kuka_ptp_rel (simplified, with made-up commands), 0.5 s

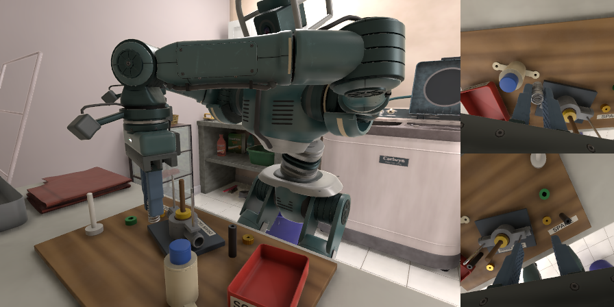R joints 109 32 -97 104 -74 89 -96, 425 -96 988, 0 0 -100, -22 -98 0, 43. L joints 102 21 -99 75 -77 88 -139, 535 92 956, -1 -1 -100, -22 -98 1, 17. Torso joints 336. Base. Camera 714 437 1125, -70 -68 -23, -70 72 0

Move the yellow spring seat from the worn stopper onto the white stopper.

R: PTP_REL {A1 -1.53, A2 -15.87, A3 1.45, A4 -9.71, A5 0.19, A6 -0.98, A7 6.20}
L: PTP_REL {A1 -8.73, A2 -1.87, A3 -4.83, A4 -10.38, A5 -3.40, A6 -8.33, A7 -9.09}
L: GRIP(0.0)
